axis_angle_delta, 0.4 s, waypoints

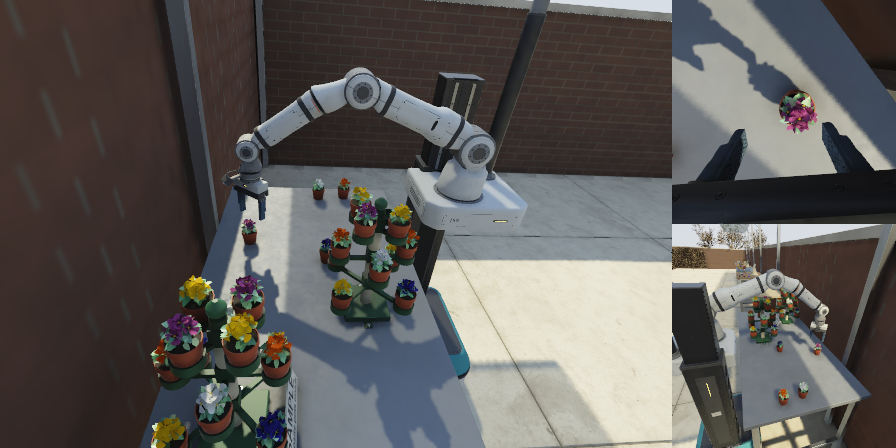R 61 -694 874, 1 -1 -100, -62 -79 0, 78. Base. Camera 1070 -534 1506, -83 10 -55, 8 99 7

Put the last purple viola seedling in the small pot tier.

position: -1.1 -1.6 -1.3; rotation: 0.21 0.40 -0.89 1.8
base: 0.0 0.0 0.0
